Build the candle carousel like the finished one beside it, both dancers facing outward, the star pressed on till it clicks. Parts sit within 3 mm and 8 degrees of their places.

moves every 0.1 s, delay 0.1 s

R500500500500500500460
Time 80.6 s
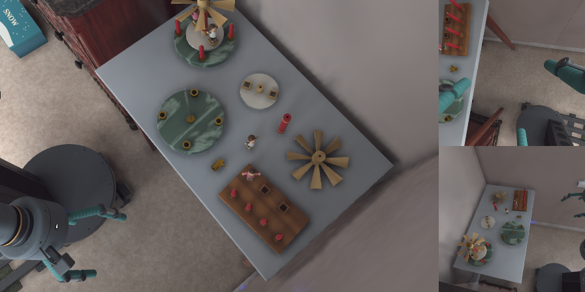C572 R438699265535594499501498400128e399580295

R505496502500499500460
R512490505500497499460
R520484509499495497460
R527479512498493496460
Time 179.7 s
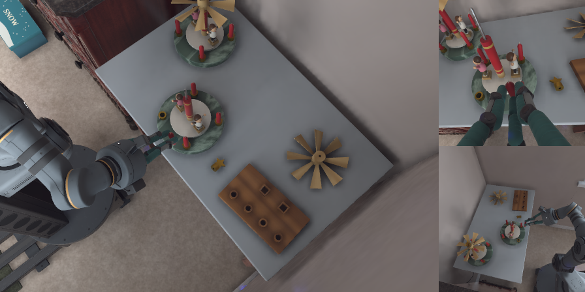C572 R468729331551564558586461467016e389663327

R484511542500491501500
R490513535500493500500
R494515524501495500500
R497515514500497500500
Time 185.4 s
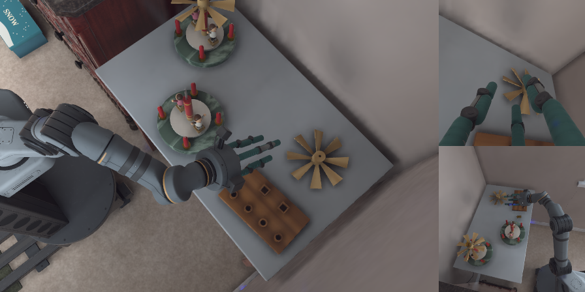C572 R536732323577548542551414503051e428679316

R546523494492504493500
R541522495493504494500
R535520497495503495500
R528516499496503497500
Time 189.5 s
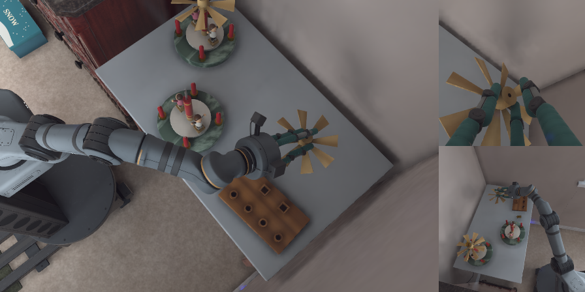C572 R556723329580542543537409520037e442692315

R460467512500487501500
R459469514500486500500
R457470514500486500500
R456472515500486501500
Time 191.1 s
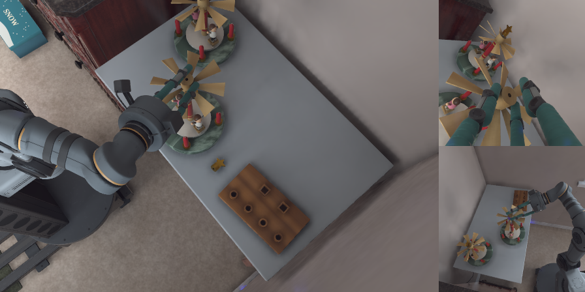C572 R483691352539542582518409538037e400665314

hold
R500501500
hold
hold
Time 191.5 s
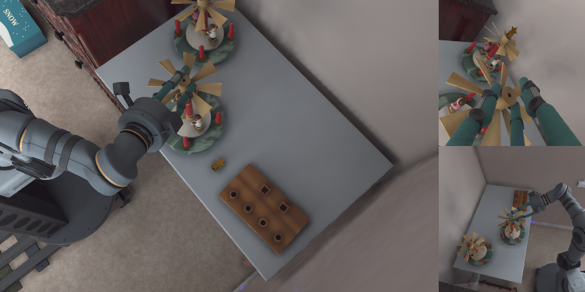C572 R481693352537542583518409538037e399664314

R501501500
R501502500500500501500
R500504500
R500505500
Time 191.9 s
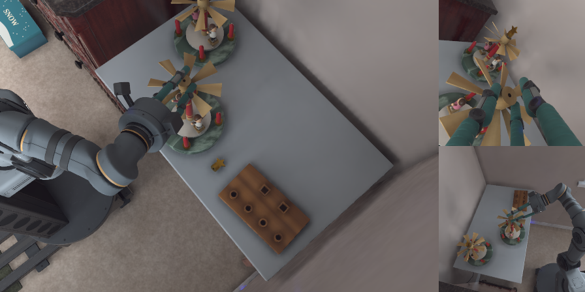C572 R482694352537543583519410538037e399665314

R500505500
R500505500
R500505500500500500500
R501505500
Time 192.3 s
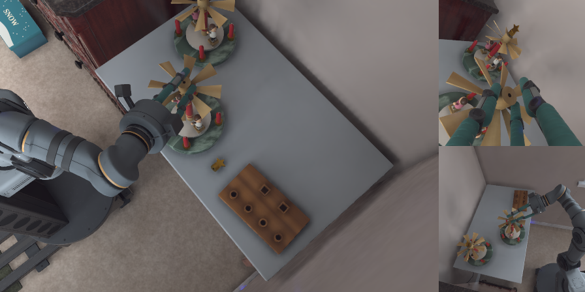C572 R481696352537543583519410538037e399665314

hold
hold
hold
R500511500
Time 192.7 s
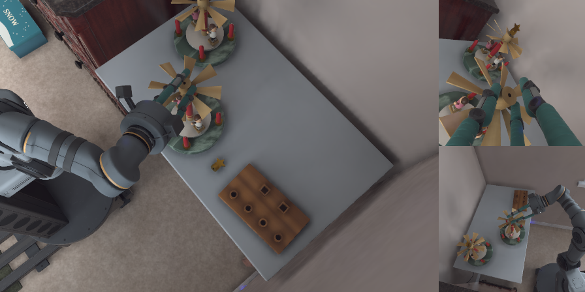C572 R481697352537542583519409538037e400665314

R500521500
R501524500
R501523500
R501517500
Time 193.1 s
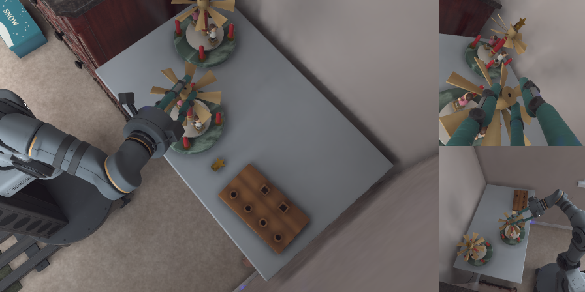C572 R481705352537542583519409538037e400665314

R501509500
hold
hold
R501501500500500500510
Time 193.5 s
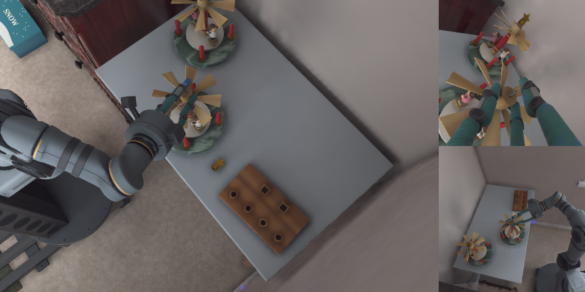C572 R481708352537542583519409538037e401665313

R501501500500500500507
hold
hold
hold
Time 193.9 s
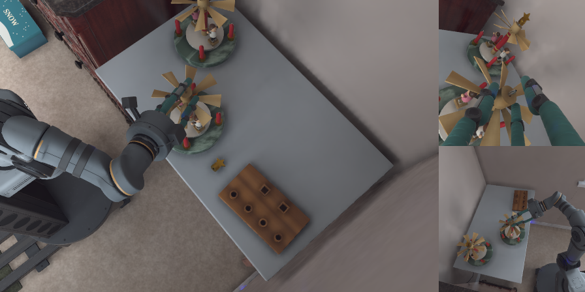C572 R482709352537542583519409538044e401665313

hold
R499499499
R495493492500501501500
R490487482500502504500
R483483473500504509500
R476482468500507515500
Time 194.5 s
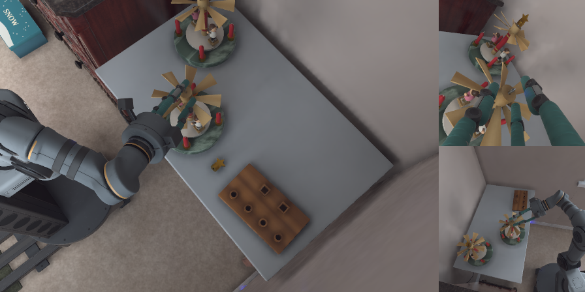C572 R479706348537543582522410538044e399665312

R470483466500511522500
R466485465500514526500
R466491464500516527500
R470498465500517527500
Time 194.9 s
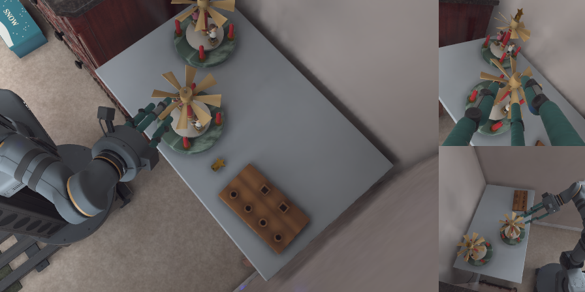C572 R467698334535554576553421532044e391663309

R479507467500518526500
R487516469499519525500
R499524474499521525500
R511528481499522524500
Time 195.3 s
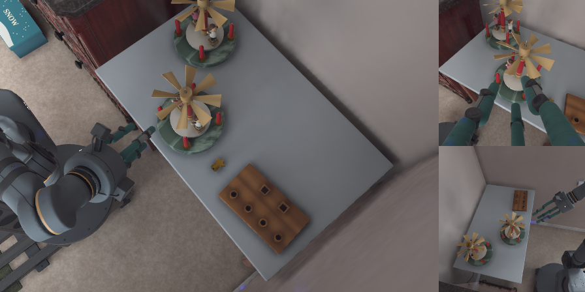C572 R457701319532568566585449512044e388663306

R520530488498522523500
R523529492497523522500
R525527496497524520500
R526526498496525519500
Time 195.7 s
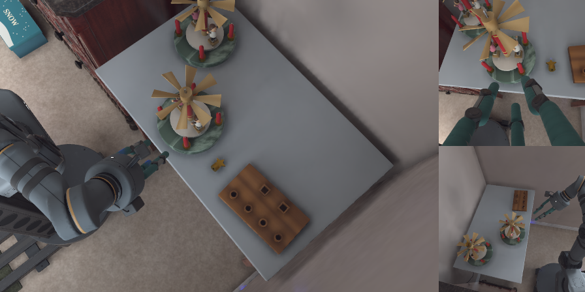C572 R465714312525581553596486476044e401666308

R528526500496526518500
R529526502495527516500
R529526503495528515500
R531526504495528515500
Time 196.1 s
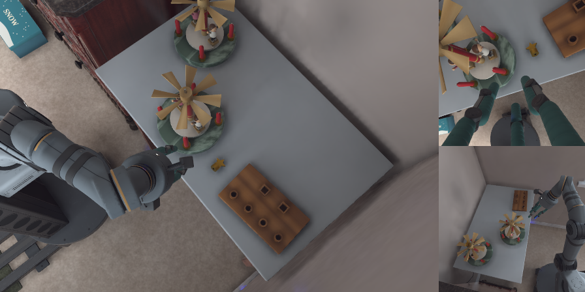C572 R477726312520590539580508441044e413670313

R533527505494528513500
R535528507493528512500
R533527509494525510500
R531527509495522507500
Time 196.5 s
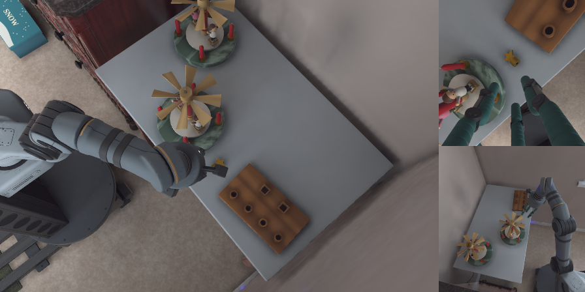C572 R489736314514596525551515415044e425676317

R523524507496517504500
R515519506497511502500
R508510503
R503503501499501500500
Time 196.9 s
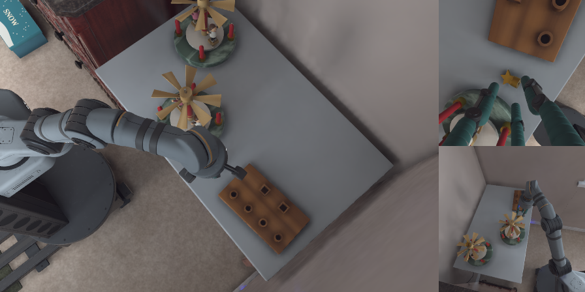C572 R499747317511598516526513404044e436684322

hold
hold
R502508502500500500490
R502516503
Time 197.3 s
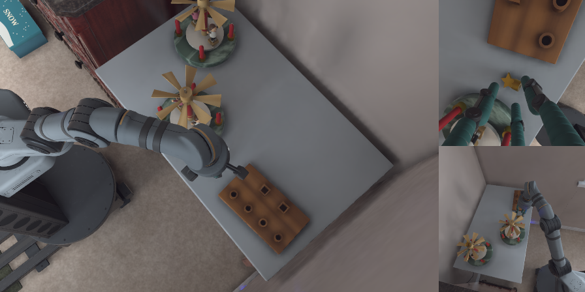C572 R500748317511598515525512404044e436684322

R502519503
R502515503
R502511502
R501507501
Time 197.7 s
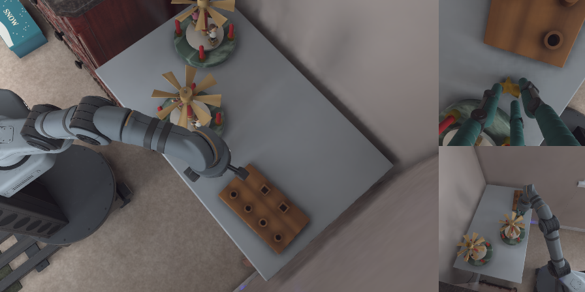C572 R501755319510598515525513404034e437685324

R500504500
hold
hold
hold
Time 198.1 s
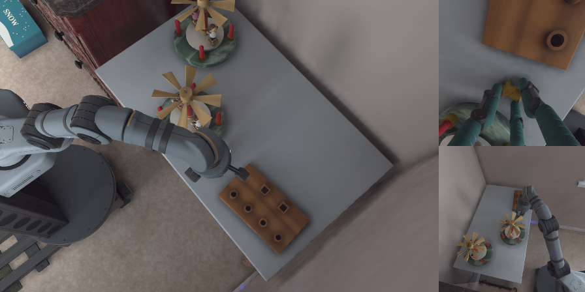C572 R501757319510598515525512404034e437685325

R500500500500500500488
hold
hold
hold
hold
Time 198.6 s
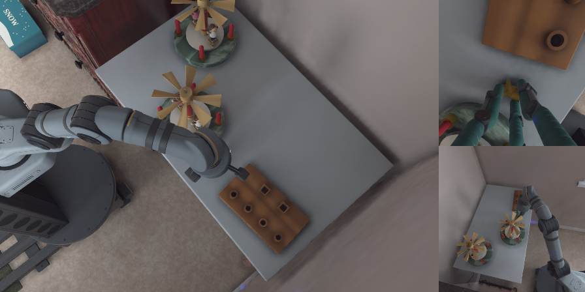C572 R501757319510598515525512404027e437685325

R500500501500500500492
hold
hold
R500500499500500500504
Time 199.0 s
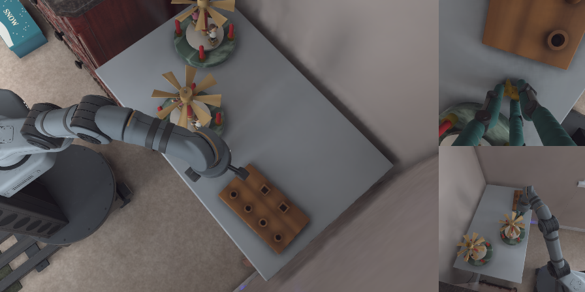C572 R501757319510598515525512404026e437685325

hold
R500493499500499500500
R499482500500498499500
R492473495499493499500
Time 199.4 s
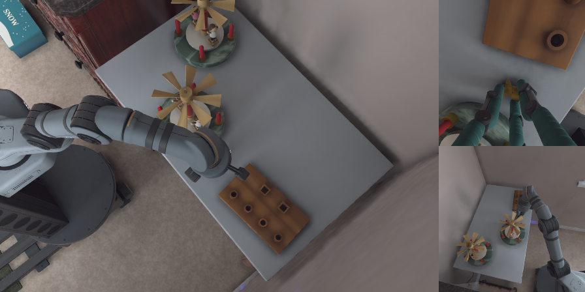C572 R501756319510598515525512404026e437685324

R481468487497485498500
R470469481496479497500
R460473478496474496500
R455479480495470496500
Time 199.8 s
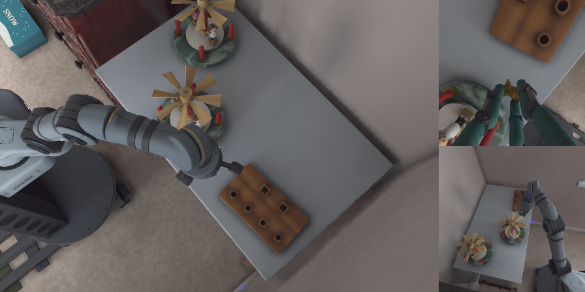C572 R494743314512598514544507411026e430678322

R455485483494468497500e460477496
R457489489494468498500
R458492493494468498500
R460494498494468497500
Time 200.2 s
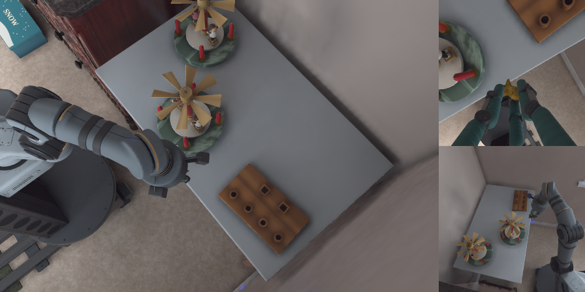C572 R475735307512599511580497440026e411668322

R462496503493468497500
R464498508493468498500
R466499512492468499500
R470500516492468500500
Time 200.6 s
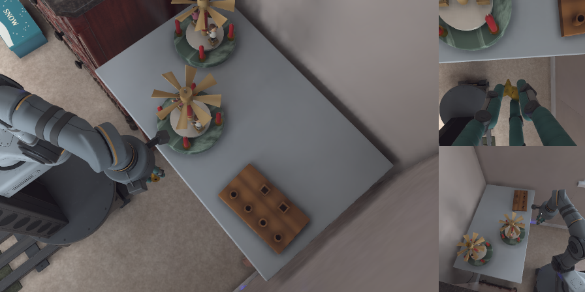C572 R456733308514599506599487492026e390663328

R473502520492468500500
R477503523492468500500
R480503526493468501500
R485503524494472502500
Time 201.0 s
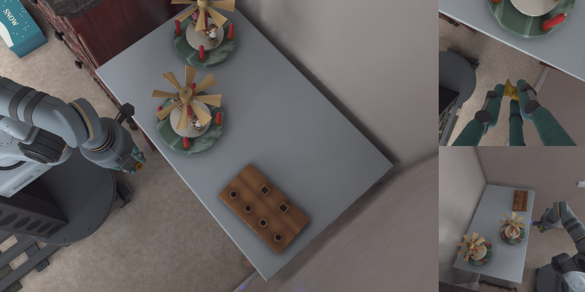C572 R446734316514599501593487535026e379663333

R491503518495480501500
R494503514496485501500
R495502513497486501500e498500519
R495503514497484502500e500499535
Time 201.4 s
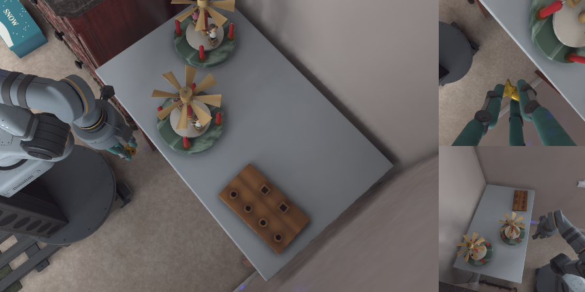C572 R441735325512599497574493567026e373664338

R493504521494478502500e497500536
R492505527492472503500e493500530
R493506530492469504500e493500520
R495507530493469504500e495499509
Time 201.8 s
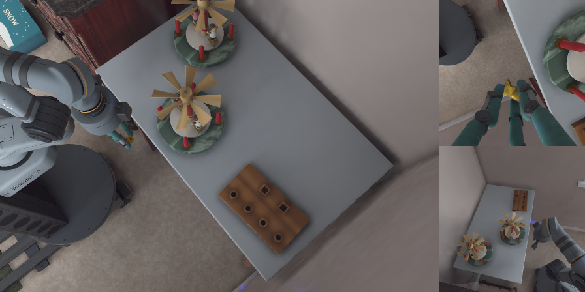C572 R438737333511599493550501587026e372664350

R497507530494469505500
R497507531495469506500
R498508532495469506500
R500509533496468506500
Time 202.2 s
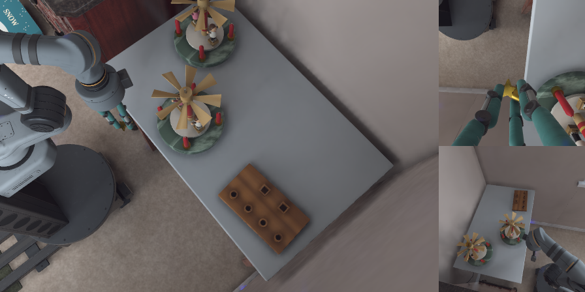C572 R436740347508599487503513599026e371663352

R502510534496469506500
R503511535496469507500
R504512537497469507500
R505513538498470507500
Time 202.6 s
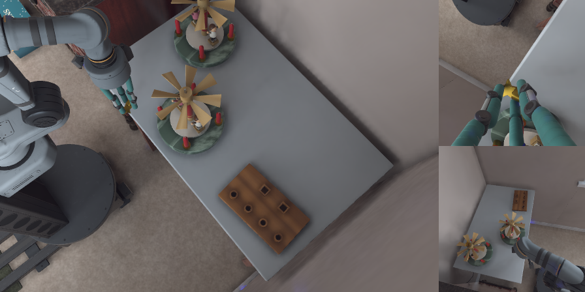C572 R437744362505598483455518587026e378662356

R506515537499472506500
R507516533499476505500
R507516525499482504500
R505514517500488502500
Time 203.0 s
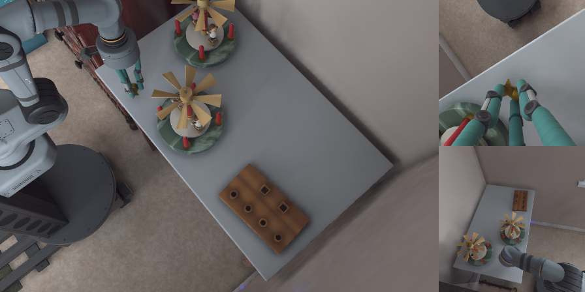C572 R439751378503598481421514560026e388663364

R503508508501494501500
hold
hold
hold
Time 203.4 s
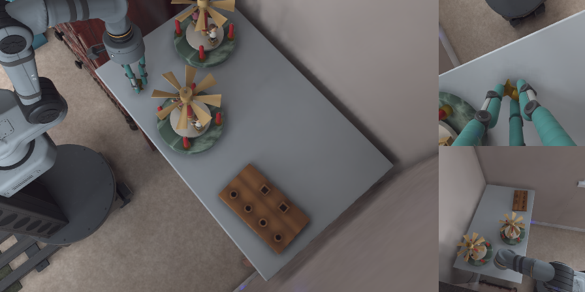C572 R441755382502598481414512550026e392664367

R500500500500500499500
R499502500499500498500
R499503499499500497500
R500504500
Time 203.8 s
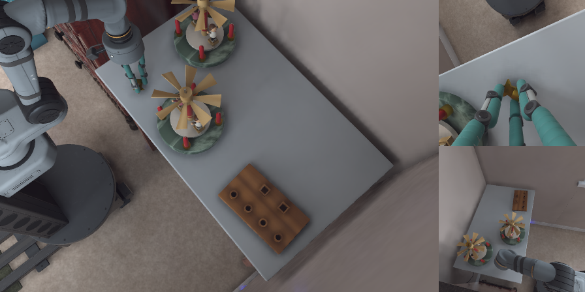C572 R441755382504598480415514550026e390664367

R500505500
hold
hold
R500500500
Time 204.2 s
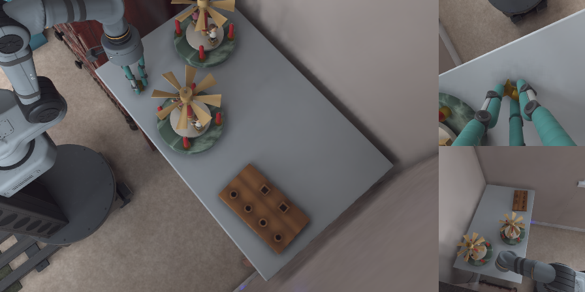C572 R441757382506598480415515550026e390664367

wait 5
R500500500500500500510
R500500500500500500507
hold
hold
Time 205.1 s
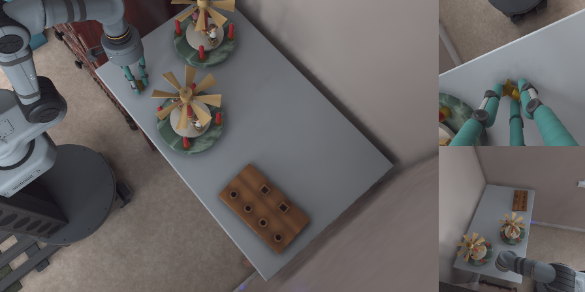C572 R441757382505598480415515550034e390664367

hold
hold
R499495501501501500500
R498487502504503500500
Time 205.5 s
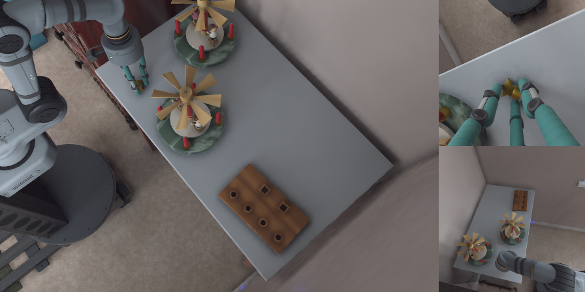C572 R441756382505598481415515551033e390664367

R495484501509506499500
R490488499515510499500
R487493496521514500500
R486496494524517501500
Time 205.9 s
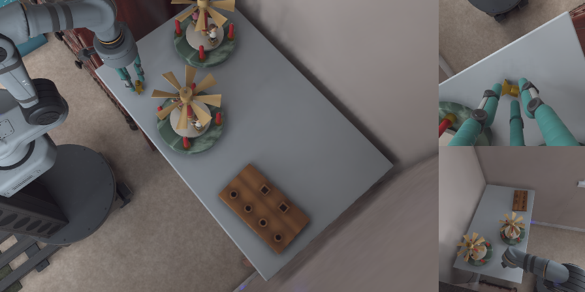C572 R437751383505600497422506562033e384662360

R488499493526518503500
R490501493527518505500
R493502491527517506500
R496502491527516508500
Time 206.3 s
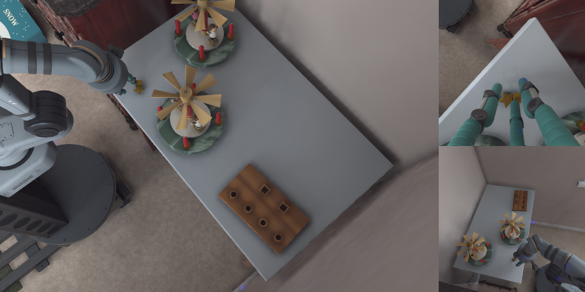C572 R432751379505593535442474577033e373663347

R500503491527516510500
R504503491527515512500
R508502492526513512500e551497478
R511501493524511512500e559502478
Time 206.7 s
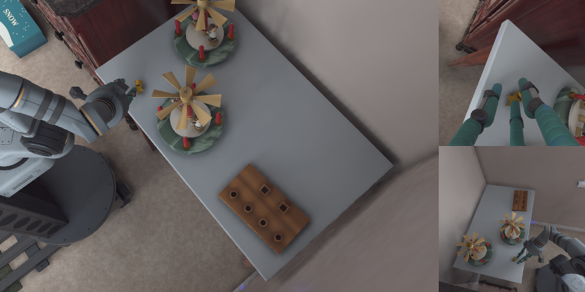C572 R433752375505572569468436569033e381663336

R512501497521509511500e556507472
R512500498518507510500e546511471
R510499500514505508500
R509499503511503507500
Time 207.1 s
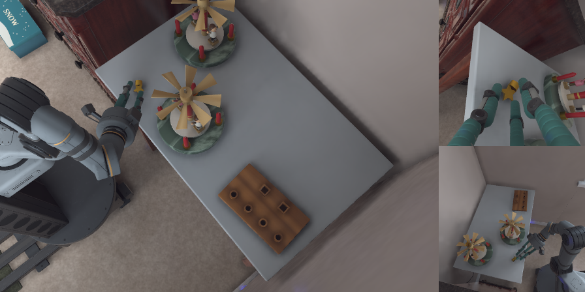C572 R438752374505548588488413548033e405665324

R506500504507502505500
R502500502503501502500
hold
hold
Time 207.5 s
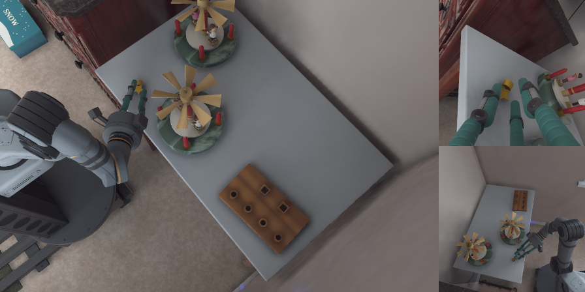C572 R440752375505540592494408540033e414669319

hold
R500499496501499501500
R500497494502497502500
R500500498502497502500
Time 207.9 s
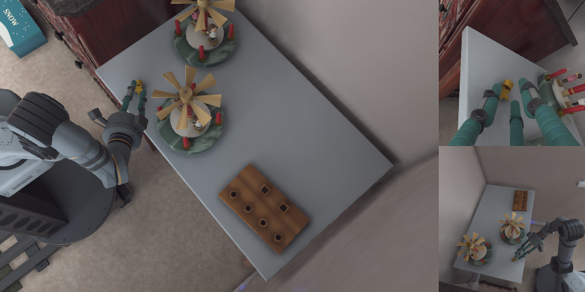C572 R440751373502538592495408538033e415670318

R500505505501497501500
R500504506501498500500
hold
hold
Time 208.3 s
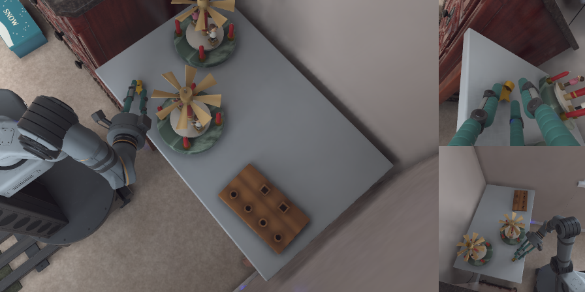C572 R440752375499537593494407537033e418671317

hold
hold
R500503508
R500506516
R500507518
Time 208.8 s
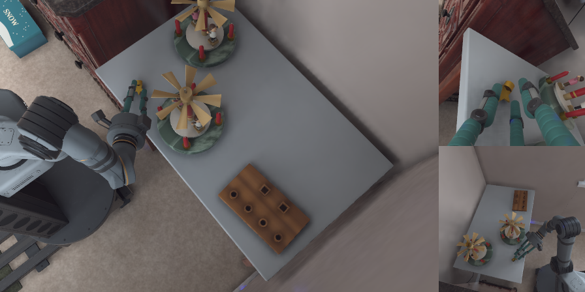C572 R440753376500537593494407537033e418672318

R500506515
R500504510
R500503507
hold
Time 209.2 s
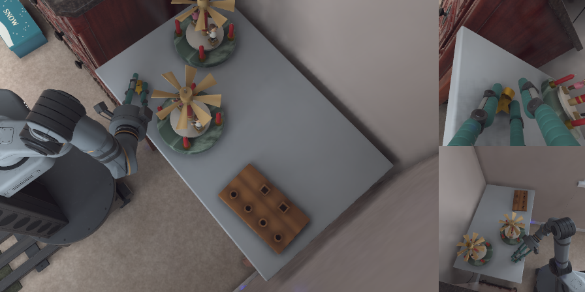C572 R440755383500537593494407537033e421673322

hold
hold
R500500500500500500488
hold
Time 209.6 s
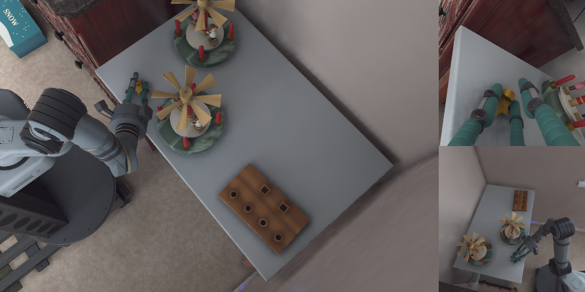C572 R440756384500537593495407537033e421673322

hold
hold
hold
hold
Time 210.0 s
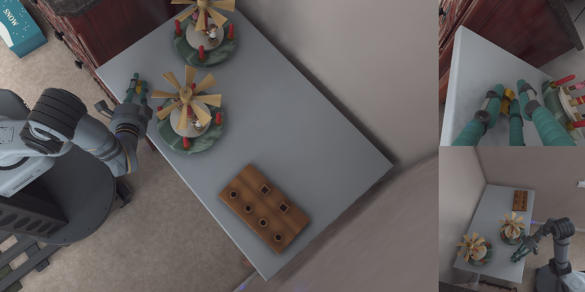C572 R440756384500537593495407537027e421673322

R500500500500500500505
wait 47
R498496500500500498500
R496489500499500496500
R495483502497500491500
R495480506496499484500e462484528
